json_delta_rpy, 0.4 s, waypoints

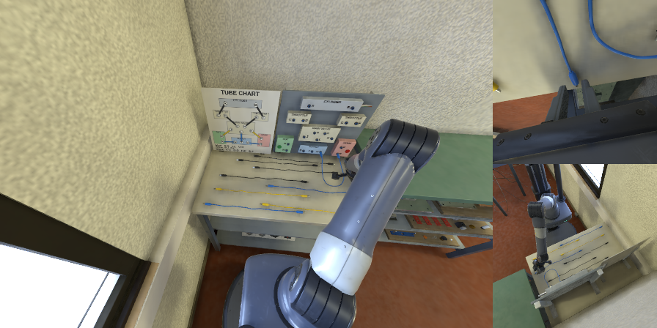R 522 -339 795, 9 -49 -87, 98 17 0, 24. Camera 19 161 1486, 66 7 -75, 11 -99 0

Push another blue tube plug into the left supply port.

{"arm": {"position": {"x": 0.9, "y": -0.4, "z": -22.4}, "rotation": {"roll": 0.0, "pitch": 0.0, "yaw": -0.2}}}
